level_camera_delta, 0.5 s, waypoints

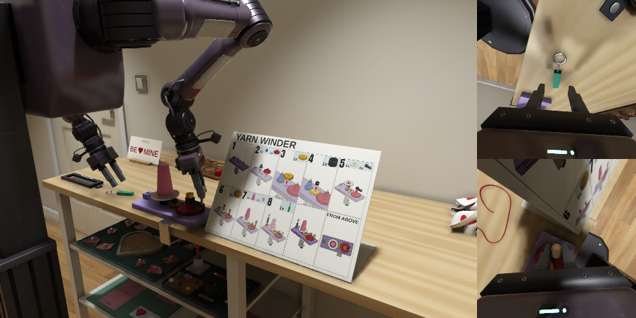R -115 382 976, 24 97 -2, -8 -1 -100, 21. L -442 428 1205, 49 87 -9, 19 0 98, 47. Base. Camera 482, 0 28 96, 100 2 0

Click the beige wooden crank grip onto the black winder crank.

R500513500500500500490 L500500500 B500500500
